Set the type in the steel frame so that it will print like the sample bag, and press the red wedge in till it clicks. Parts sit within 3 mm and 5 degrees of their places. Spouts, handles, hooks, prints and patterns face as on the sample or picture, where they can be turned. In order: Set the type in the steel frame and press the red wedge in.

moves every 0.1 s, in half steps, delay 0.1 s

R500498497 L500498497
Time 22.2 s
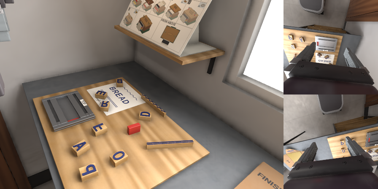C533 R445559301500600500451500587094e428439276 L401548399501600501451500587094e378438360

B500501497
B501503490
B502507480
B503511470
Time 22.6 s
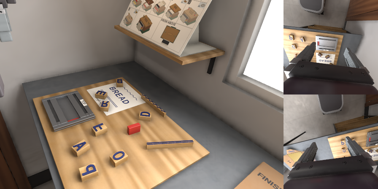C533 R446559300500600500453500588094e428439276 L404548399501600501453500588094e379438360

B503514460
B504517452
B505520444
B506522436
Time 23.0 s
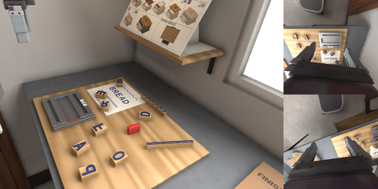C533 R447559296500600500464500593094e427439274 L418548399501600501464500593094e388438364

B507524430
B508526426
B508527422
B508527419
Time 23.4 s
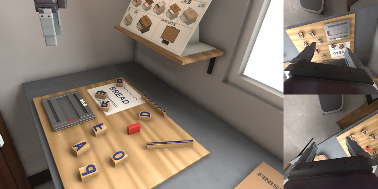C533 R449559288500600500485500599094e425439272 L442548395501600500485500599094e405438367

B508528419
B508528420
B508527421
B508526424
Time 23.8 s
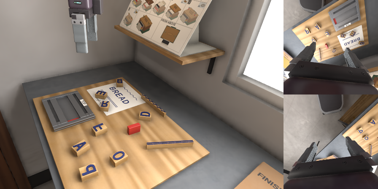C533 R449559279500600500509500600094e421439269 L468548385501600500509500600094e425438366

B507524429
B506522435
B506520441
B505518449
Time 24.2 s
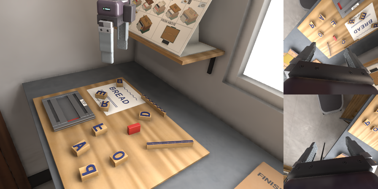C533 R447559272500600500529500596094e417439267 L488548371501600500530500596094e442438362

B504515457
B503512466
B502508476
B501505487
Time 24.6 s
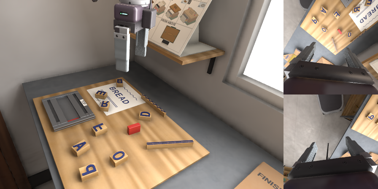C533 R445559268500600500541500591094e415439267 L498548361501600500541500591094e452438357

hold
hold
hold
hold
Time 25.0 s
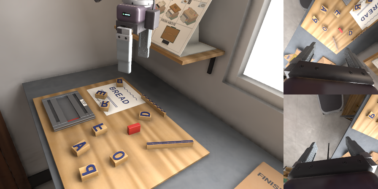C533 R445559267500600500542500591094e415439267 L499548360501600500542500591094e454438356

hold
L500512508500488500500
L505530519500474500493
L511556536500450500500
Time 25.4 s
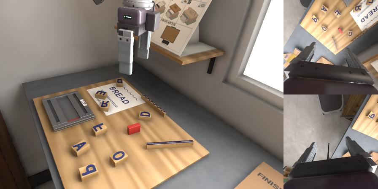C533 R445559267500600500542500591094e415439267 L499550362501600500536500593091e455438357

L515582552502430500494
L518598563502416500500
L522606569502408500494
L520610571502406500500
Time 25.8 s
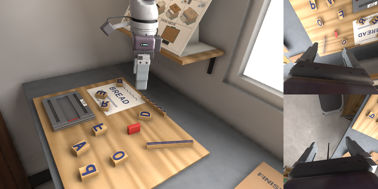C533 R445559267500600500542500591094e415439267 L504568373500600500484500599075e465450364

L520610569501406498494
L522608569501404498500
L522608569501406498496
L521604565503418497500
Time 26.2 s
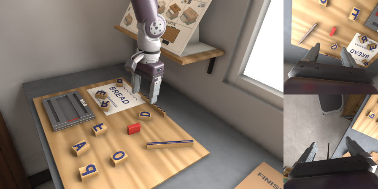C533 R445559267500600500542500591094e415439267 L509592388499600499424500565065e475472375

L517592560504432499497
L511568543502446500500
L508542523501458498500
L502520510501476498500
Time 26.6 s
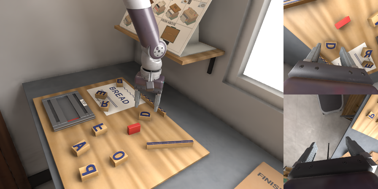C533 R445559267500600500542500591094e415439267 L513610399498600499403499523062e477494383

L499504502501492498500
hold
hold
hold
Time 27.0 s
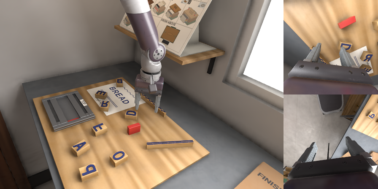C533 R445559267500600500542500591094e415439267 L513612400500600500401500516062e477497384

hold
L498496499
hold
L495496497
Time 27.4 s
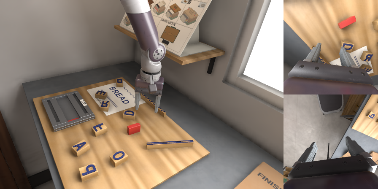C533 R445559267500600500542500591094e415439267 L513612400500600500401500516062e477497384

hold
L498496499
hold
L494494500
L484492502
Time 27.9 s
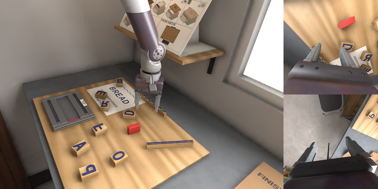C533 R445559267500600500542500591094e415439267 L513611400500600500401500516062e477497384

L462492504
L432494507500498500500
L426498509
L439502505
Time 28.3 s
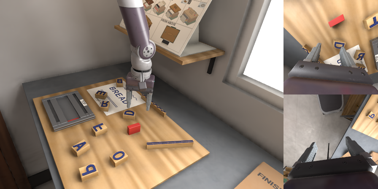C533 R445559267500600500542500591094e415439267 L503611401500600500401500515062e475492386

L463504501
L484502500
hold
hold
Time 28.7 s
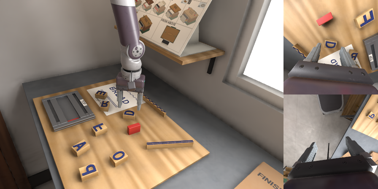C533 R445559267500600500542500591094e415439267 L496612402500600500401500515062e473490389

hold
L498508500
L498522500501498498500
L498532500
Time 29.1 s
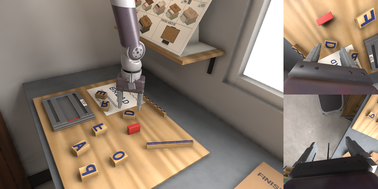C533 R445559267500600500542500591094e415439267 L496613402500600500401500515062e473491389

L498532500
L498528500
L498520499
L498510499
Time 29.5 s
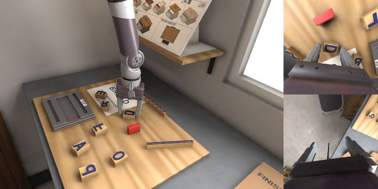C533 R445559267500600500542500591094e415439267 L497620402500600501401500514062e474498389

hold
hold
L498496499500500500471
hold
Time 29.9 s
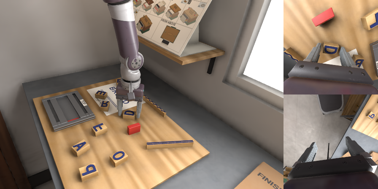C533 R445559267500600500542500591094e415439267 L497621402500600501401500514059e474499389

hold
hold
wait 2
L498482500
L496464501500498500500
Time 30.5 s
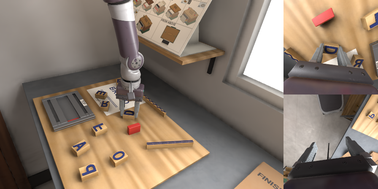C533 R445559267500600500542500591094e415439267 L497621402500600500401500514045e474499389

L483444504500496500500
L463436509500490500500
L429450520500480500500
L394474531499470502500
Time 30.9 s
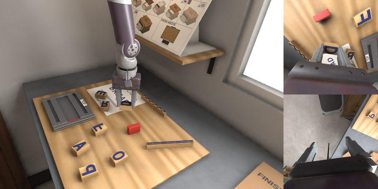C533 R445559267500600500542500591094e415439267 L492610404501600501400501509045e471489391

L377490536499464502500
Re498500500 L375496536500464500500e444486570
Re498502499 L375498536500464500500e438490574
L373498537500464500500e421496572
